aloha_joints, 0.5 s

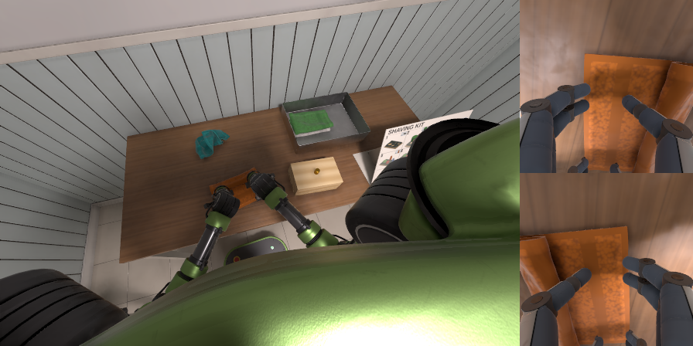R joints -26 -19 114 -13 -57 -159, 384 -96 36, 0 0 -100, -99 -15 0, 39, tips 0 -28 145, 12 28 146, -12 28 146. L joints -41 -16 112 -32 -70 -126, 362 48 36, 0 0 -100, 99 15 0, 40, tips 0 29 145, 12 -28 146, -12 -29 146. Torso joints 741. Base. Camera 90 -19 875, 41 -13 -90, -31 -95 0
[-0.718, -0.274, 1.946, -0.552, -1.226, -2.203, 0.32, 0.000, 0.029, 0.145, 0.012, -0.028, 0.146, -0.012, -0.029, 0.146, -0.457, -0.326, 1.988, -0.235, -0.997, -2.774, 0.31, 0.000, -0.028, 0.145, 0.012, 0.028, 0.146, -0.012, 0.028, 0.146, 0.741, 0.000, 0.000, 0.000]

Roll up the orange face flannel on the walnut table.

[-0.722, -0.275, 1.938, -0.553, -1.220, -2.195, 0.33, 0.000, 0.030, 0.145, 0.012, -0.028, 0.147, -0.012, -0.028, 0.146, -0.458, -0.331, 1.983, -0.237, -0.988, -2.769, 0.33, 0.000, -0.029, 0.146, 0.012, 0.029, 0.147, -0.012, 0.029, 0.147, 0.741, 0.000, 0.000, 0.000]
